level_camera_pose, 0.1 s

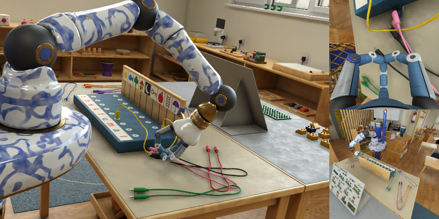R 46 465 1022, -59 80 10, 79 60 -14, 2, tips 0 -8 130, 9 3 133, -9 3 133. Base. Camera 1244, 4 30 95, 99 -12 0
R512616506441580510579560486002t500500500i500500500m500500500 B500500500

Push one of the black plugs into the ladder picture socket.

R511616506441580510579560486000t500502500i493498495m506498496
